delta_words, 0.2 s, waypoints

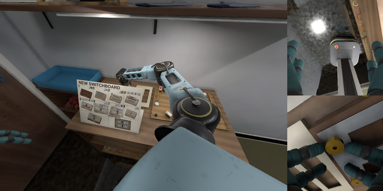R -128 584 559, 5 100 7, -78 0 62, 27, tips 18 -21 109, 19 22 109, -19 21 109, -19 -21 109. L -464 354 76, 0 100 0, 58 0 81, 112, tips 19 66 131, 19 -66 131, -19 -66 131, -19 66 131. Base. Head -54 46. Camera 625, 0 72 70, 100 0 0

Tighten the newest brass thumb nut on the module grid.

R right 3 near 3 cw 12 close 20t500505498i500493496m500493497r500507497 L right 0 B500500500 E501500
